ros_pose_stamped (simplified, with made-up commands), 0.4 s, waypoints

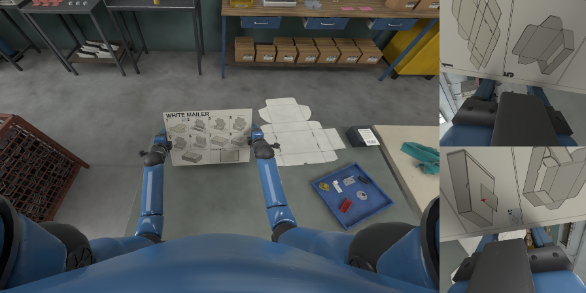R 650 -171 169, 86 7 -50, 50 3 87, 66. L 619 276 171, 86 6 -50, -50 -3 -87, 66. Base. Head 0 58. Camera 97 -2 915, 53 0 -85, 0 -100 0
right_pose: {position: {x: 0.6500, y: -0.1712, z: 0.1690}, orientation: {x: 0.591, y: 0.634, z: 0.367, w: 0.338}}
right_gripper: {position: 0.0656}
left_pose: {position: {x: 0.6187, y: 0.2760, z: 0.1708}, orientation: {x: -0.633, y: 0.591, z: -0.339, w: 0.368}}
left_gripper: {position: 0.0660}
base: {forward: 0.0000, left: 0.0000, turn_left: 0.000}
head: {pan: 0.001, tilt: 1.013}

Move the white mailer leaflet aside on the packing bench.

right_pose: {position: {x: 0.6506, y: -0.1623, z: 0.1689}, orientation: {x: 0.591, y: 0.634, z: 0.366, w: 0.338}}
left_pose: {position: {x: 0.6201, y: 0.2692, z: 0.1701}, orientation: {x: -0.632, y: 0.592, z: -0.341, w: 0.365}}
base: {forward: 0.0113, left: 0.0043, turn_left: 0.012}
